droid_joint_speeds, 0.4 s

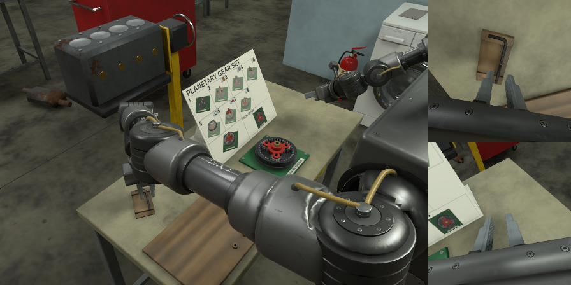R joints 82 79 -122 109 0 -40 -75, 539 -548 138, 76 -20 -61, -26 -97 0, 23. L joints 79 5 -104 36 -72 5 -85, 651 179 56, 0 1 -100, -47 -88 -1, 23. Torso joints 824. Base. Camera 45 527 821, 53 -56 -64, -72 -69 1

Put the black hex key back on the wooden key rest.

[0.03, 0.01, 0.01, 0.02, -0.06, 0.00, 0.02, 0.79, 0.43, 0.34, -0.27, 1.13, 0.03, 0.15, 0.77, 0.79, -0.012, 0.000, 0.000, 0.000]
